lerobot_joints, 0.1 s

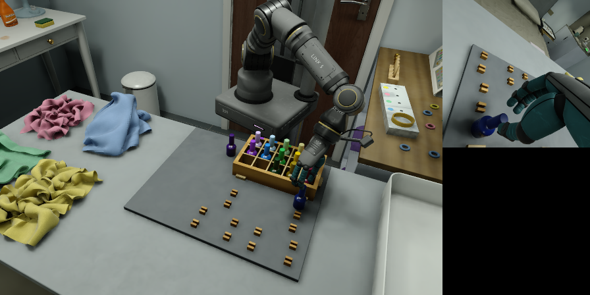R joints -39 40 32 81 -62 70 104, 397 399 887, 0 0 -100, 97 -25 0, 24, tips 13 22 105, 20 58 105, 6 57 106. Torso joints 472. Base. Camera 948 589 1439, -59 -50 -64, -65 76 1
{"j1.pos": -38.7, "j2.pos": 39.7, "j3.pos": 31.9, "j4.pos": 81.0, "j5.pos": -61.7, "j6.pos": 69.6, "j7.pos": 104.1, "grip.pos": 29, "thumb_x.pos": 12.9, "thumb_y.pos": 21.5, "thumb_z.pos": 104.8, "index_x.pos": 20.3, "index_y.pos": 57.9, "index_z.pos": 105.2, "middle_x.pos": 5.6, "middle_y.pos": 57.4, "middle_z.pos": 105.5, "t1.pos": 472.4, "forward.pos": 0.0, "left.pos": 0.0, "turn_left.pos": 0.0}

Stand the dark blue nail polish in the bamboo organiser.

{"j1.pos": -39.2, "j2.pos": 41.2, "j3.pos": 31.0, "j4.pos": 81.8, "j5.pos": -62.7, "j6.pos": 68.1, "j7.pos": 105.9, "grip.pos": 15, "thumb_x.pos": 12.9, "thumb_y.pos": 27.9, "thumb_z.pos": 104.8, "index_x.pos": 20.3, "index_y.pos": 52.9, "index_z.pos": 105.2, "middle_x.pos": 5.6, "middle_y.pos": 51.9, "middle_z.pos": 105.5, "t1.pos": 472.4, "forward.pos": 0.0, "left.pos": 0.0, "turn_left.pos": 0.0}
